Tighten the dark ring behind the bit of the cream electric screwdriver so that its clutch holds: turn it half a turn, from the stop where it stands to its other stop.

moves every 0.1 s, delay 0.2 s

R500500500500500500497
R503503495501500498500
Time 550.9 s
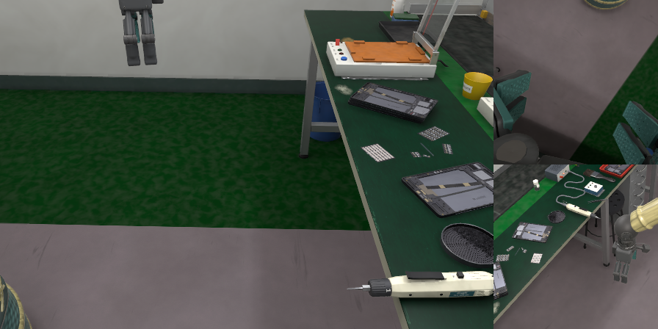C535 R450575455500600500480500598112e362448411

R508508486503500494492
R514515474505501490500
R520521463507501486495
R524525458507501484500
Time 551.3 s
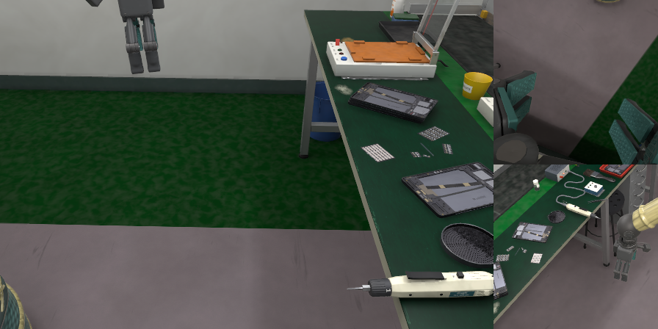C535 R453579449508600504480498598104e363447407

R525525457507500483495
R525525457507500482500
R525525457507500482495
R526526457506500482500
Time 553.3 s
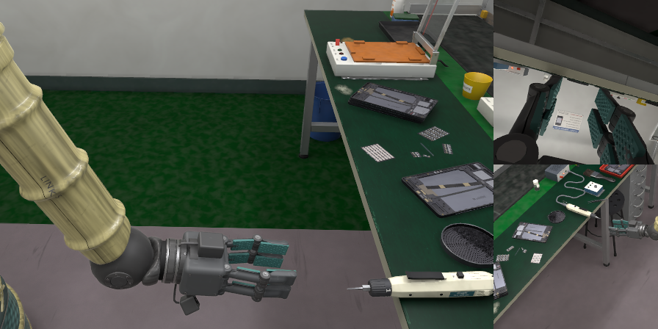C535 R515628364597519512488500599048e412503347

R529505491501505489500
R515500498501503493500
R506498501500501497497
R501499501500500499497
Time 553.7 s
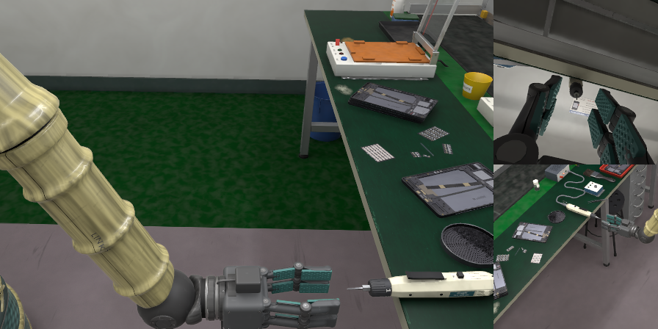C535 R531632357600499503497500600048e419525347

R500499501500500500500
hold
hold
hold
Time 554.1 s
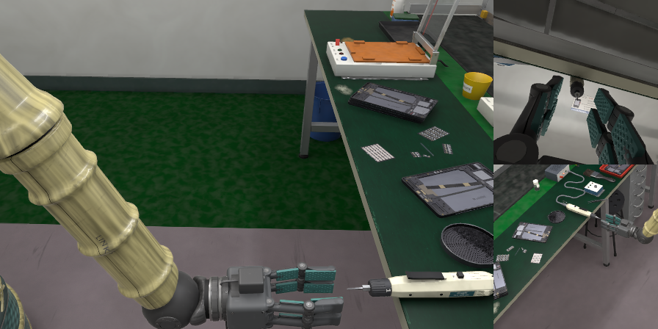C535 R531631357600498503497500600045e419526348

R501500500
R504498501
R509497502
R515496503
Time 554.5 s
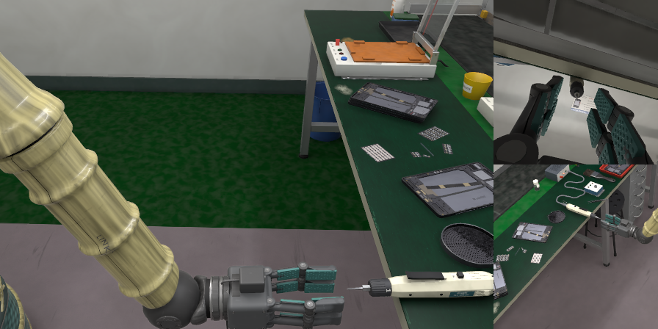C535 R532631357600498503497500600045e419526348

R519496503
R521497502
R521498501
R519498501
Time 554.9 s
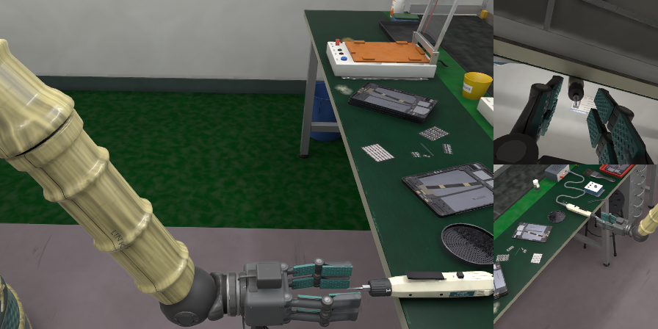C535 R540630358600498503497500600045e420528350

R516498501
R511499501
R507499501
hold
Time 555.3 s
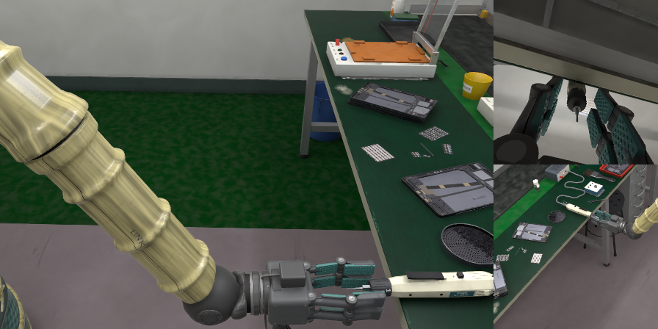C535 R546630358600498503497500600045e421531352

hold
hold
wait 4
R500499501500501500470
hold
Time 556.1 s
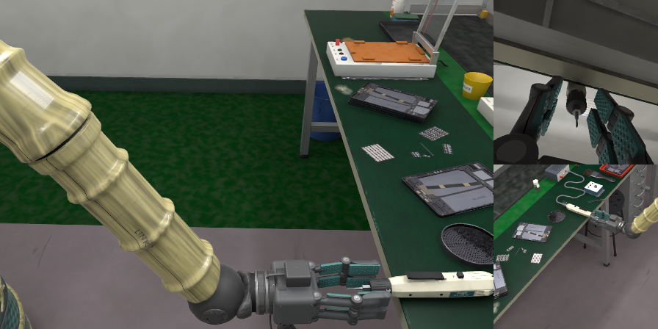C535 R548629358600498503497500600045e422532352

R500499501500500500500
hold
hold
hold
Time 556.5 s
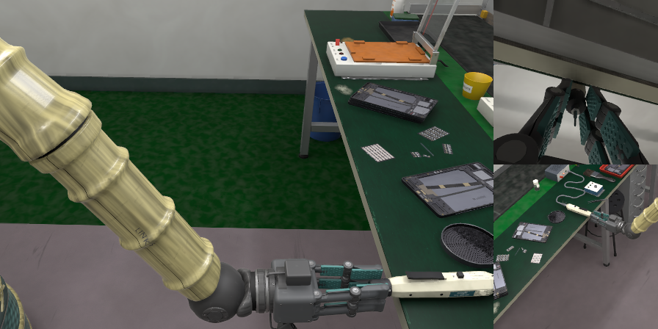C535 R548629358600498503497500600022e422532352

R499500500502500500500
R499502500507500500490
R499503500517500501500
R499503500528500501500
R499503500537499502500
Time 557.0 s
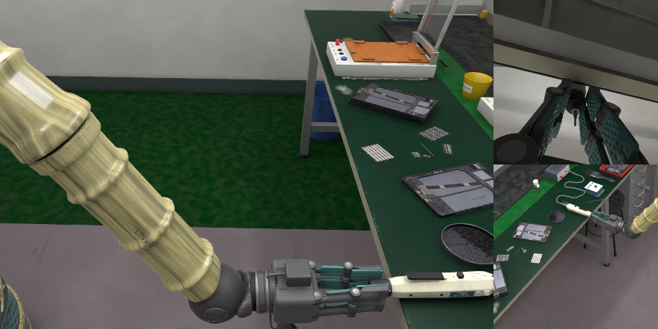C535 R548629358600498503497495600022e421532351

R499503500544499502500
R499503500549499503500
R498503500550499503500
R498503501550499502500
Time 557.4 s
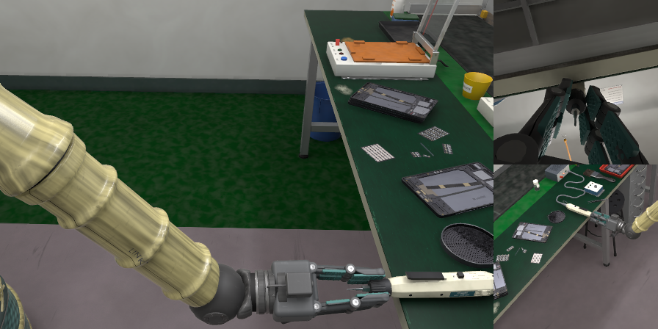C535 R548629358600497503496439579021e417538334

R498503501549499502500
R498503501549499503500
R498503501550499503500
R498504501550499503500
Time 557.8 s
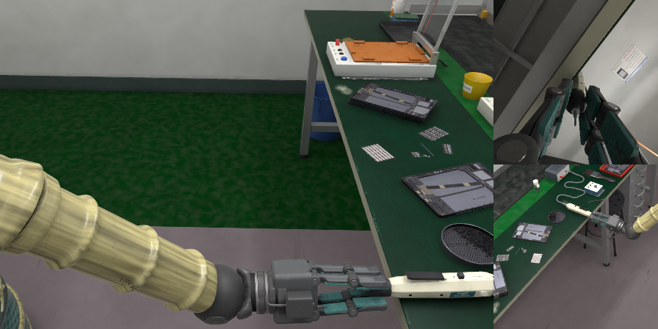C535 R548629359600497503496402519021e412547321

R498504501550499503500
R498504501550499503500
R498504501550498503500
R498504501550498503500
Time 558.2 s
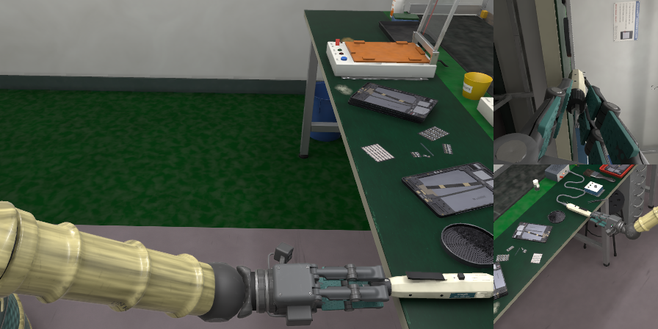C535 R548629359600497502498415448021e408556312

R498504501550498503500
R498504501546499503500
R498504501540499503500
R498504501530499502500
